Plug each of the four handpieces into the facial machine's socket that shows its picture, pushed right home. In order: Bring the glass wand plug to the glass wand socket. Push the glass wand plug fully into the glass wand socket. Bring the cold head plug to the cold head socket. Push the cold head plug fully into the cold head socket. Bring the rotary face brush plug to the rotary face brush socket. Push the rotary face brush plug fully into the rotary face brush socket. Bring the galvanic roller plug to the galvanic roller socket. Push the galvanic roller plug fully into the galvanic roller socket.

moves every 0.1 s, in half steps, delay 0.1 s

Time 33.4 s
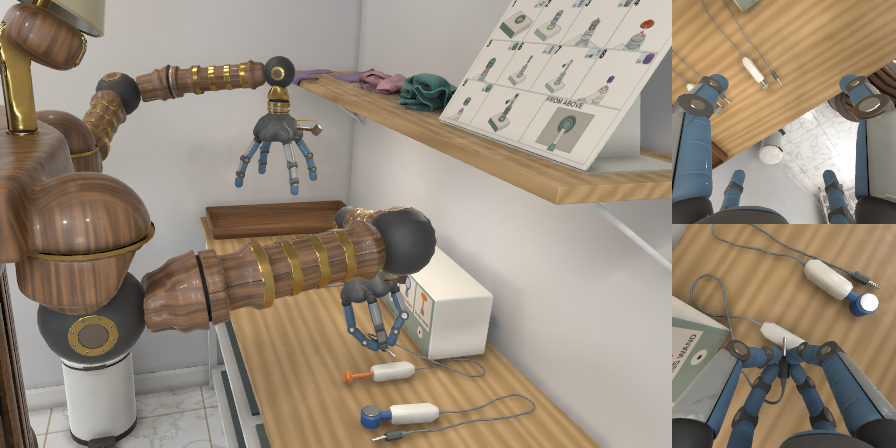C520 R536672532533589470406531489017t500482676i517500675m504519676r481496676e528579453 L465603624500600500549500413196t500610679i610500679m500390679r390500679e362551615

R511502515497452490500e495484506
R510502518497452490500
R510504518497454490500
R510506518499452490500
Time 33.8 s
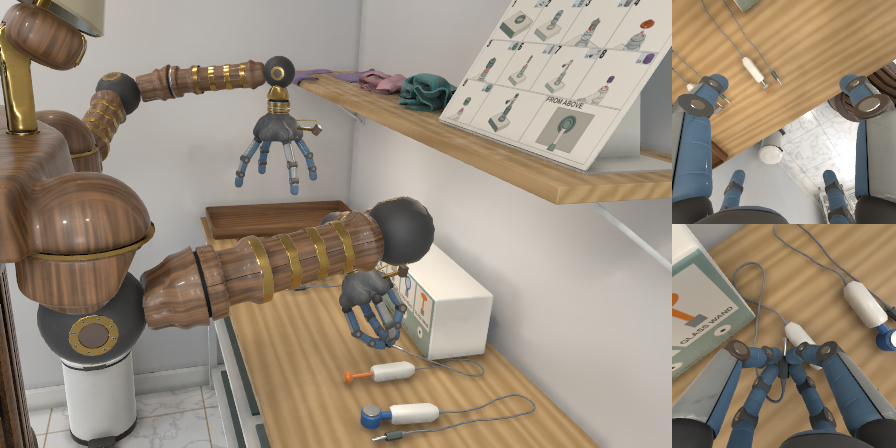C520 R539673537548586481418536455017t500482676i517500675m504519676r481496676e527575454 L464603624500600500549500413196t500610679i610500679m500390679r390500679e362551615

R510506520500452492500
R510504520501452491500e505492488
R509504522502454493500e505488484
R507506521503458495500e507492481
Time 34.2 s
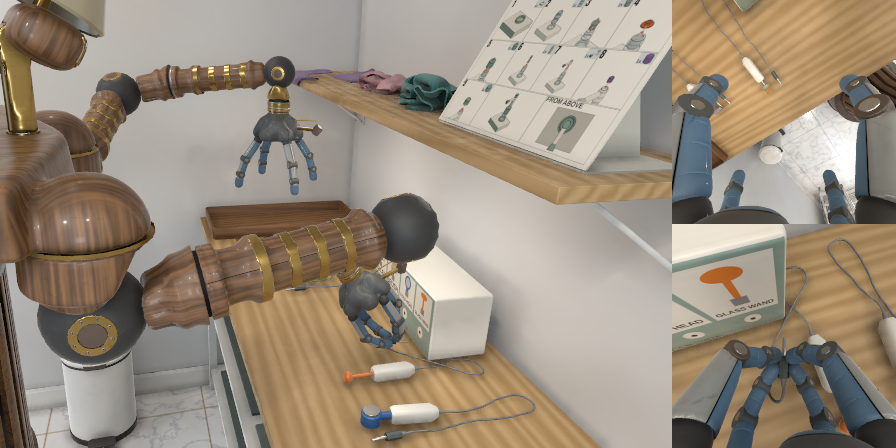C520 R542674542557582500443540429017t500482676i517500675m504519676r481496676e528573451 L465603624500600500549500413196t500610679i610500679m500390679r390500679e362551615

R507504517503464495500
R505502511503472497500
R503502510502482499500
R501500504502490499500
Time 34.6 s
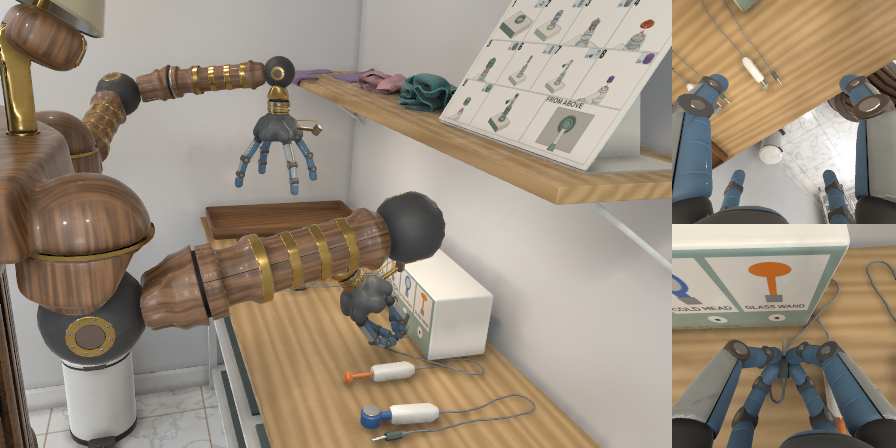C520 R543675547557580516464542417017t500482676i517500675m504519676r481496676e529571447 L465603624500600500549500413196t500610679i610500679m500390679r390500679e362551615

hold
hold
hold
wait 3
R510496505
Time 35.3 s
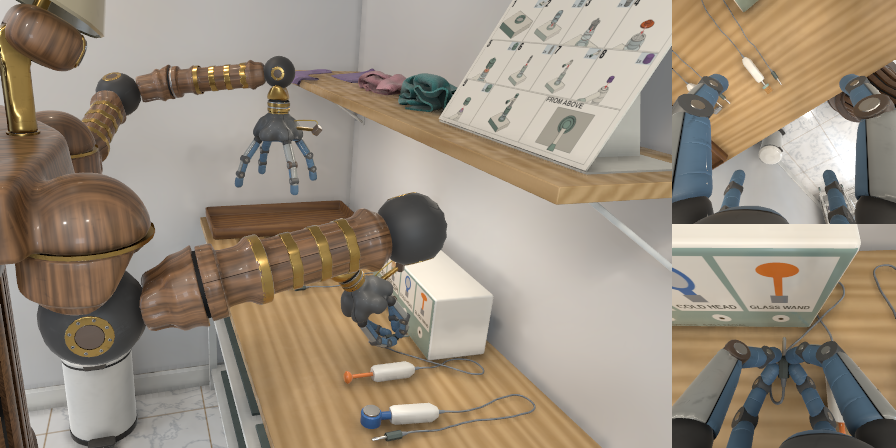C520 R543675547557580517465542416017t500482676i517500675m504519676r481496676e530571446 L464603624500600500549500413196t500610679i610500679m500390679r390500679e362551615

R522496510503500501500
R524496511504500501500
R523496507
R516498505
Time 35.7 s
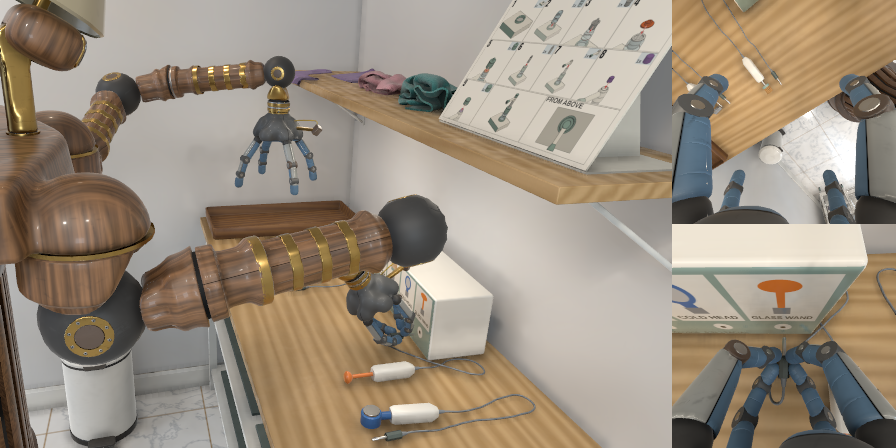C520 R547675550557580518465543417017t500482676i517500675m504519676r481496676e530572446 L464603624500600500549500413196t500610679i610500679m500390679r390500679e362551615

R513498502
R511498501
R511498501
R511498501
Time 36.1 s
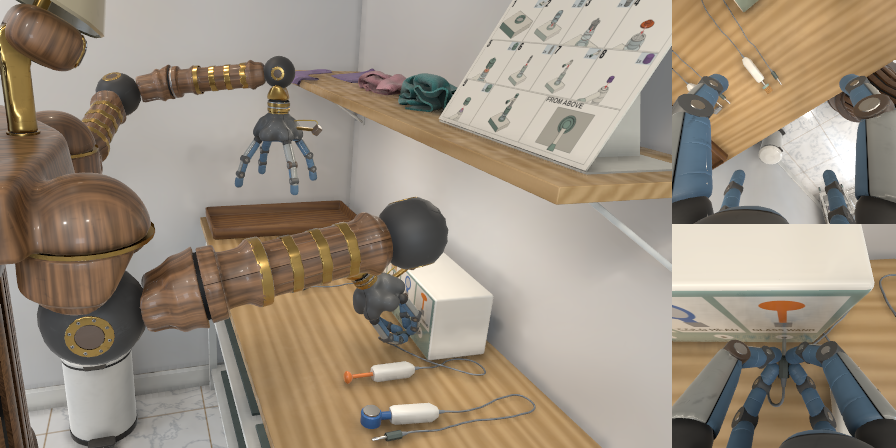C520 R551675551557580518465544417017t500482676i517500675m504519676r481496676e530573446 L464603624500600500549500413196t500610679i610500679m500390679r390500679e362551615

R508498500
R506498498
hold
hold
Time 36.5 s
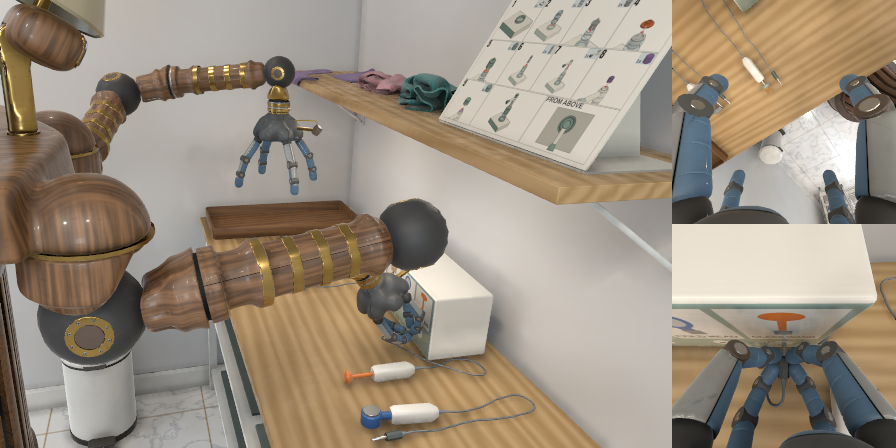C520 R553675551557580518465544417017t500482676i517500675m503519676r481496676e530573445 L465603624500600500549500413196t500610679i610500679m500390679r390500679e362551615

hold
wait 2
R497504497503500489500i501500501m497497499r503504499
R494510495505500475500t500498501i503500502m497498500r502504500
R492512496506502471500i504500502m497499500r501504500e487516538
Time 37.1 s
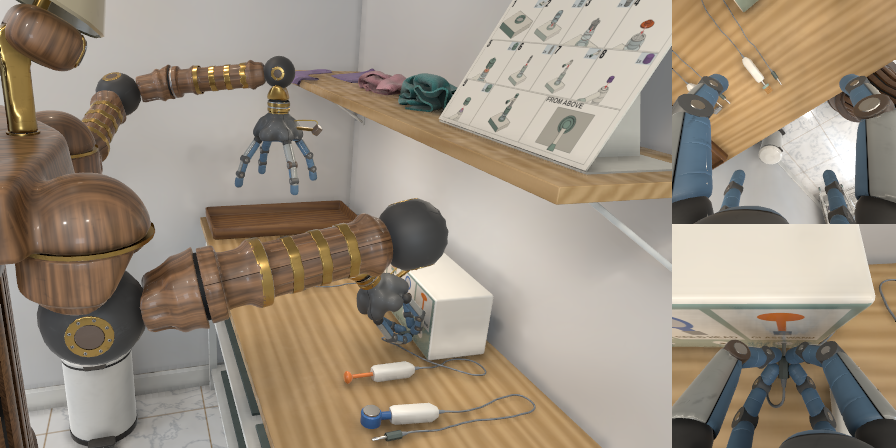C520 R553675551559578519467546417018t500482676i517500675m503519677r481496677e530574446 L465603624500600500549500413196t500610679i610500679m500390679r390500679e362551615

R492514496506502473500t500497501m496500500r500504500e485518540
R491514497505502475500t500498501i503500501m496501500r499504500
R491508497504502480500t500498501
R492502496504502486500i502500501m499501501r499501501
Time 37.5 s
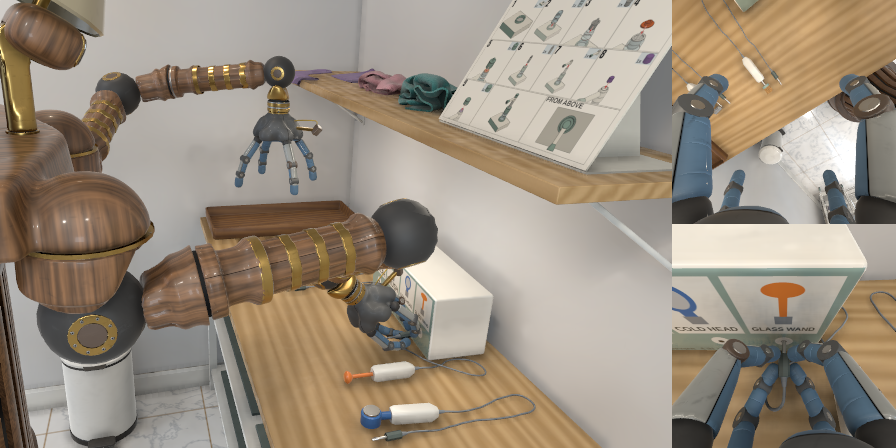C520 R551678551574564521476555420021t500479677i521500677m501520677r480499677e528576453 L464603624500600500549500413196t500610679i610500679m500390679r390500679e362551616

R496500495503500491500
R497496497503500489500
R497492497503500484500
Rt500500501i501500501m500499501r501500501
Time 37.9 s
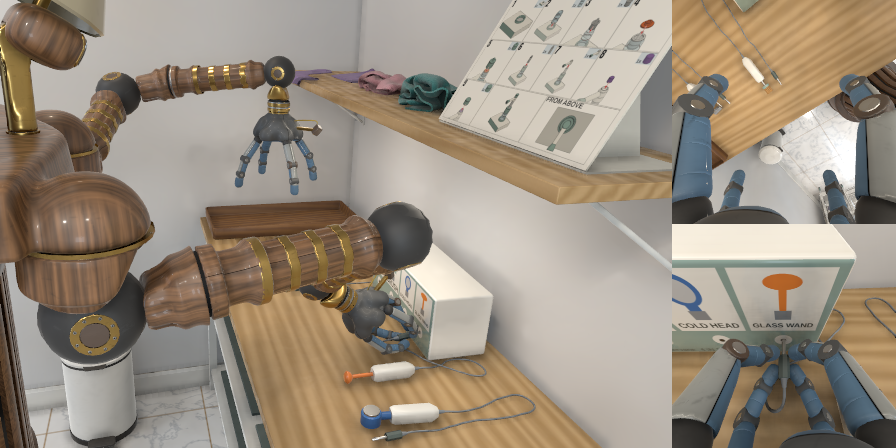C520 R551678551580556522481559421023t500478678i522500677m500521678r479500678e526578456 L465603624500600500549500413196t500610679i610500679m500390679r390500679e362551616

R499496498t500503501i495500501m500496501r504500501
Ri492500501
Rt500505500i496500500m500494499r506500499
Rt500505500i495500500m500496499
